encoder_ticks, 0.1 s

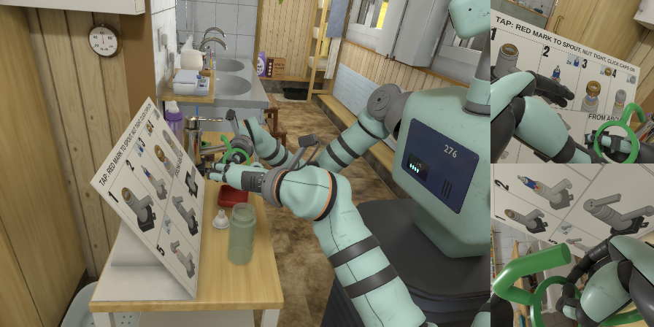R joints 33 16 4 107 98 -85 125, 528 -79 183, 2 96 28, 67 20 -72, 0, tips 14 32 90, 16 45 92, 5 38 53. L joints 55 38 -32 115 61 -57 111, 520 -26 224, -1 -94 -34, -100 1 0, 76, tips 13 5 104, 18 -84 105, 3 -84 105. Torso joints 230. Base. Camera 609 488 521, -18 -86 -48, -98 16 7
2419,2225,2092,3270,3166,1081,3465,0,14,32,90,16,45,92,5,38,53,2669,2475,1678,3358,2744,1405,3314,76,13,5,104,18,-84,105,3,-84,105,230,0,0,2048

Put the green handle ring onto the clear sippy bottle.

2429,2197,2089,3242,3167,1105,3446,0,15,38,87,17,39,89,5,38,53,2669,2475,1678,3358,2744,1405,3314,77,13,5,104,18,-84,105,3,-84,105,230,0,0,2048
